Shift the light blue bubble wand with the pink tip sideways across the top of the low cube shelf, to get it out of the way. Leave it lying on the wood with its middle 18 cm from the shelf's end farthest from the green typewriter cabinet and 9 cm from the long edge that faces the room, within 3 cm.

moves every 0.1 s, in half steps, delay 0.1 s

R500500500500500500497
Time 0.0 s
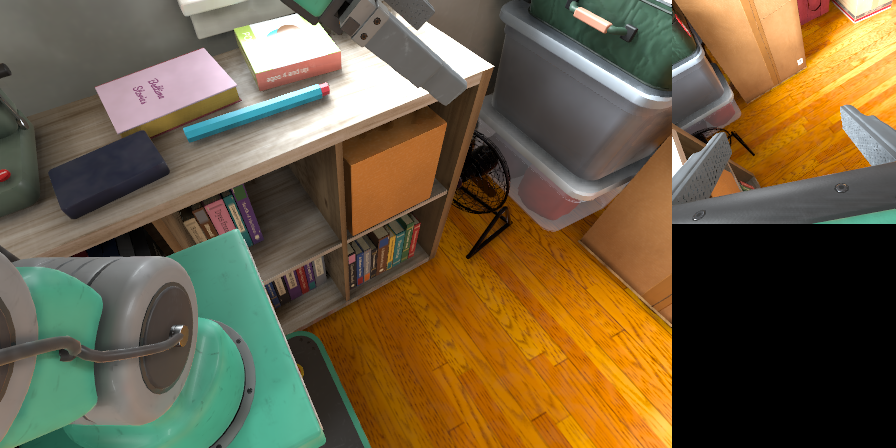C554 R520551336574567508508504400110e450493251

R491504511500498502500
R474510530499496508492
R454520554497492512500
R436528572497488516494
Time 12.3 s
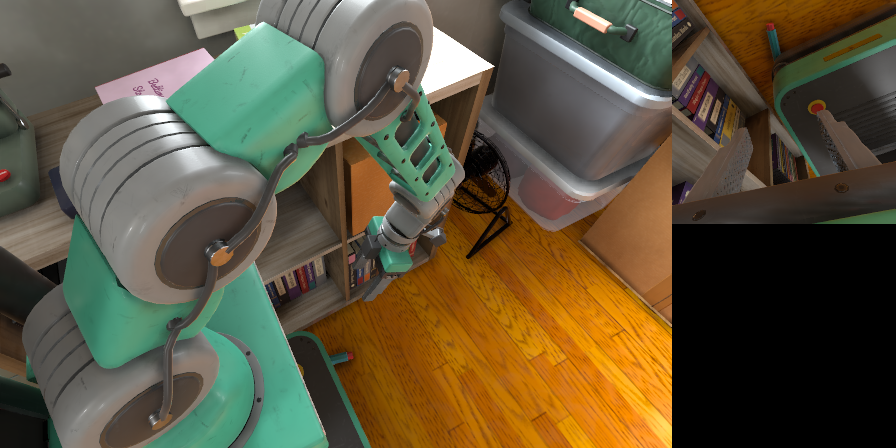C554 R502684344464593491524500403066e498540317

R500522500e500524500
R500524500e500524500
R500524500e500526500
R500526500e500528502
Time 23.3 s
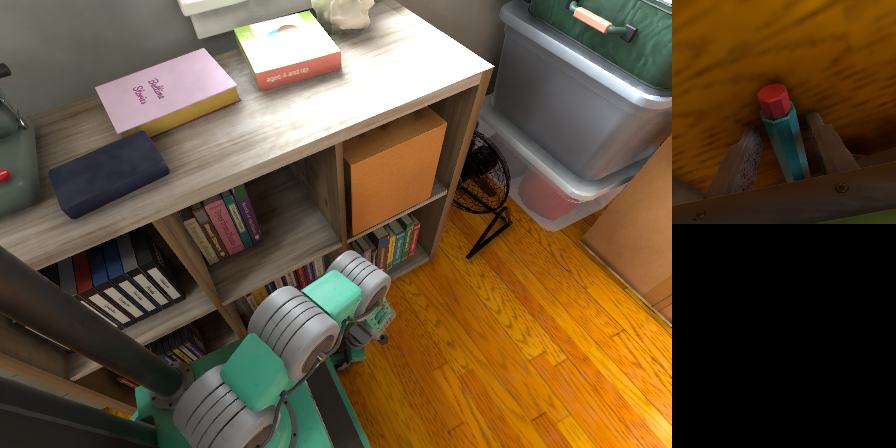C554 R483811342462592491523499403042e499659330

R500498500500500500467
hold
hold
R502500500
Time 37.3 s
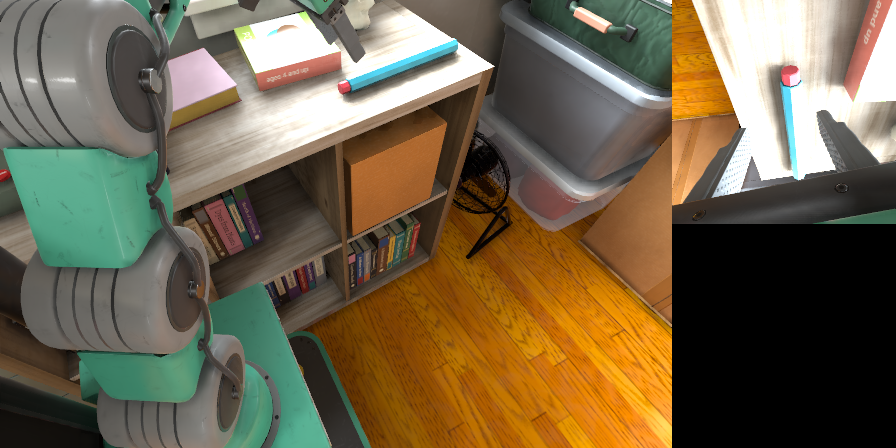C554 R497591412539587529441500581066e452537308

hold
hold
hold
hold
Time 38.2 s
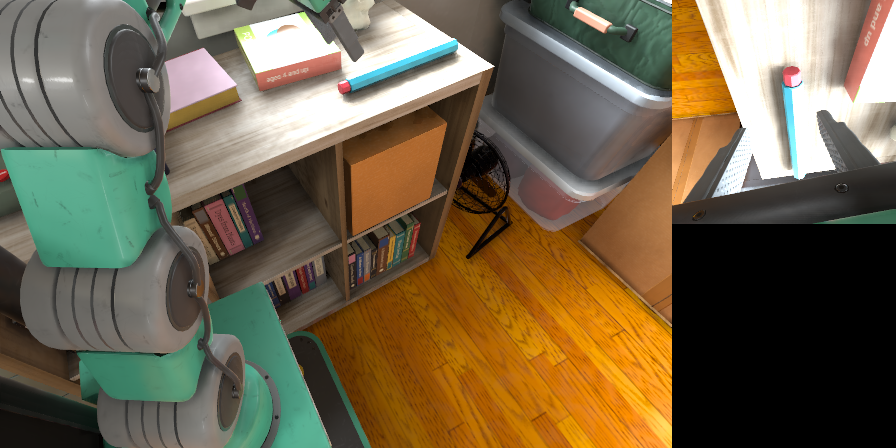C554 R497591412539588528441500581066e452537307

done
